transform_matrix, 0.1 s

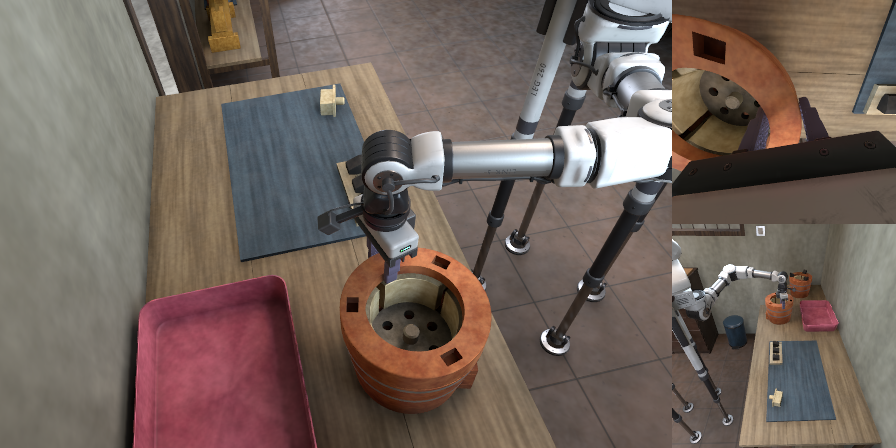R 802 -51 183, 0 0 -100, -29 -96 0, 39. Base. Camera 1158 250 834, -43 -49 -76, -71 70 -5
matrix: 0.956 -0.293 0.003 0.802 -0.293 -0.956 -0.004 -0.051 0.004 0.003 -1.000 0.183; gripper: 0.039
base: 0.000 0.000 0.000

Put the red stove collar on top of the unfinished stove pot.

matrix: 0.956 -0.293 0.002 0.802 -0.293 -0.956 0.001 -0.050 0.001 -0.002 -1.000 0.181; gripper: 0.054
